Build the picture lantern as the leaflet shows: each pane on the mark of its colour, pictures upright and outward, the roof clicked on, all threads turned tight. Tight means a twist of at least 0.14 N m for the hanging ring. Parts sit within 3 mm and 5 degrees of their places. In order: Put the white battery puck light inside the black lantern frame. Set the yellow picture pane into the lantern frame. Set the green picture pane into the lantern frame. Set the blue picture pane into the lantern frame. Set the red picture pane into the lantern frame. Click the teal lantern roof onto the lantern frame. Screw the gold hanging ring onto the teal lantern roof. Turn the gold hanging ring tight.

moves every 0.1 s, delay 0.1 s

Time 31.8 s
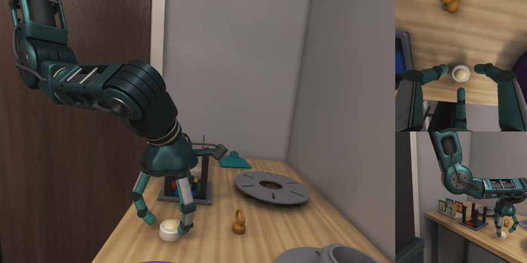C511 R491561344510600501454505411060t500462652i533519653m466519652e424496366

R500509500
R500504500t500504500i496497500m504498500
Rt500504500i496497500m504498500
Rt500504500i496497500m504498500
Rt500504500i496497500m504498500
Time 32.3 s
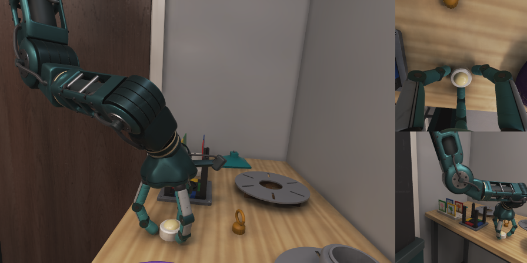C511 R491565344510600501454505411047t500469652i527515653m472516652e425496365

Rt500504500i496497500m504498500
Rt500504500i495497500m504498500
Rt500502499i497498498m503499499
Rt500505498i492495496m508495497
Rt500510496i487492493m513493494
Ri486492494m514492494
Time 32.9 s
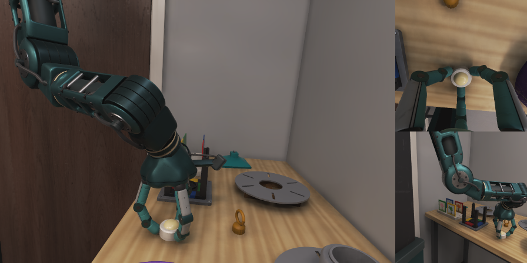C511 R491565344510600501454505411040t500472652i524514652m475515652e424496366

R500499500
R500494500
R500485500
R500471501499501500500
R500458504499502500500
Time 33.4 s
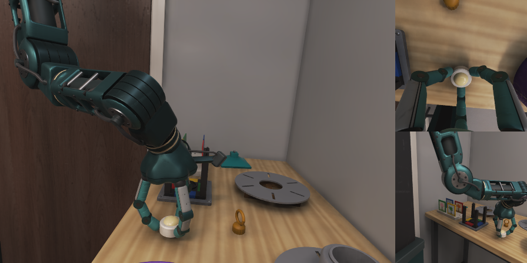C511 R491561344510600500454505411039t500472652i523513652m475514652e423496366

R501449510500502500500
R502445517500503500500
R502449529500503500500
R503457540500503500500
R504473551501504501500
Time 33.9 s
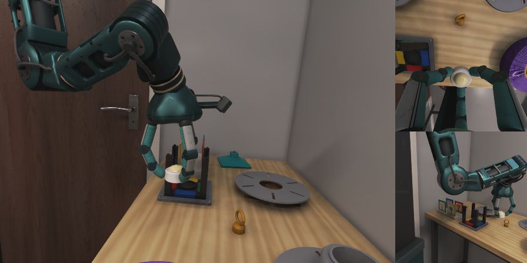C511 R492537351510599499450504413039t500472652i523513652m475514652e422497369

R505486558501504501500
R505496560501503500500
R505501558500502499500
R504505548500502499500
R503508536
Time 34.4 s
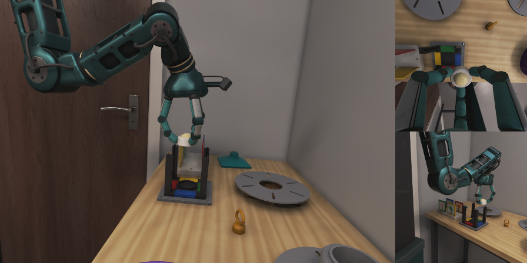C511 R495530380510600498445504416039t500472652i523513652m475514652e420498377

R502510519501501500500
R501509507
R500507500
R500504499
R500502500
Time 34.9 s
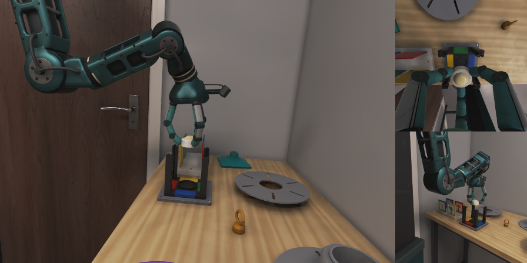C511 R497534390510600499444504417039t500472652i523513652m475514652e419498379

R500501500
hold
hold
R500500500t500510496i488493495
hold
R500501500
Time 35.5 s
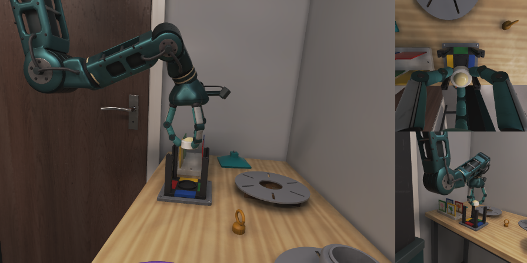C511 R497535390510600499444504417038t500473652i523513652m475514652e418498379

R500506500
R499514500
R499525500
R500533500
R500538500
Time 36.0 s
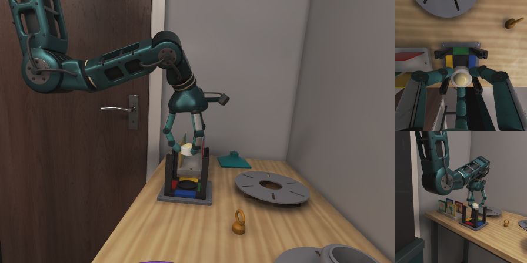C511 R497541390510600499444504417038t500473652i523513652m475514652e417499379

R500539500
R499533500
R500525500
R500517500
R500510500
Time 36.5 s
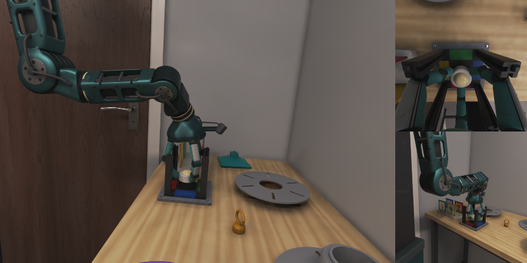C511 R497559390509600499444504417038t500473652i523513652m475514652e415499380

R500504500
hold
hold
Rt500505499i494496498m507496498
R500499500t500501500i499500500m501500500
Rt500499500i501500500m499500500
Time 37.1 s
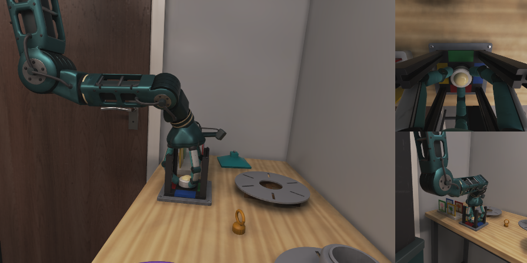C511 R497561390510600499444504417040t500472652i524514652m475515652e415499380

Rt500499500i501501500m499501500
Rt500498500i502501500m498501500
Rt500497500m498501500
Ri502501500
R500499500t500498500i503502500
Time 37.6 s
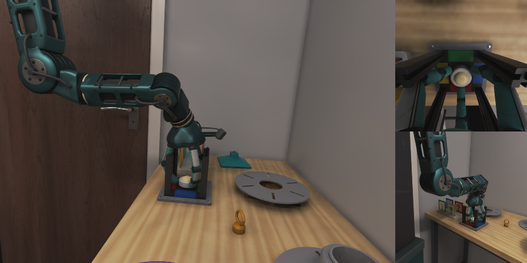C511 R497561390510600499444504417046t500469652i526515652m472516652e415499380

R500493500t500498500m499501500
R500485500
R500472500i501501500
R500460501500499500500t500502500i498499500m502499500
R499450505499493501500t500508500i493496500m508496500
